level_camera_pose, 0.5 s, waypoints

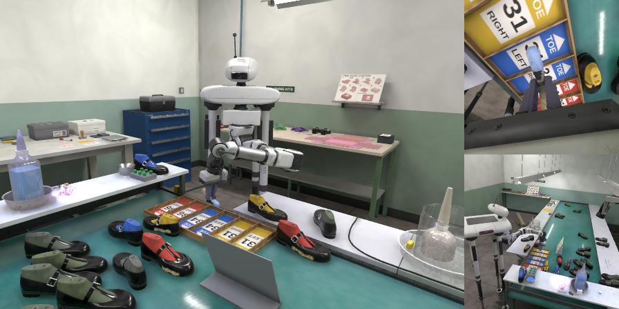R -83 466 1148, -15 97 18, -76 0 -65, 14. Base. Camera 1326, 0 24 97, 100 -2 0
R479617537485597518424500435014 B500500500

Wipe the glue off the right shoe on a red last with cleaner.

R510625515490599510428500431000
